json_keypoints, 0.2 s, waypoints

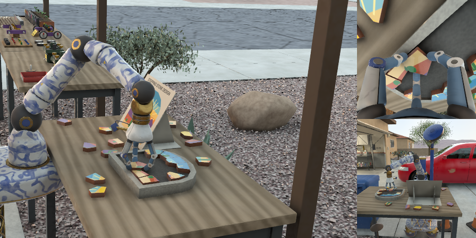R 369 -350 51, -6 0 -100, 94 33 -5, 49, tips 0 -30 146, 29 17 146, -30 17 146. Base. Camera -161 -1830 709, 40 87 -30, 92 -40 6
{"arm": {"points": [375.6, -350.2, 170.3, 336.2, -361.2, 52.3, 401.6, -338.4, 48.7], "thumb": [0.0, -30.1, 145.7], "index": [28.9, 17.1, 146.1], "middle": [-29.7, 17.2, 145.9]}, "base": [0.0, 0.0, 0.000]}

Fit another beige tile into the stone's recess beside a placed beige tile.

{"arm": {"points": [374.9, -350.9, 169.1, 342.6, -359.6, 50.7, 394.1, -341.6, 47.9], "thumb": [0.0, -14.2, 139.8], "index": [6.0, 6.7, 137.1], "middle": [-7.6, 4.7, 136.7]}, "base": [0.0, 0.1, 0.000]}
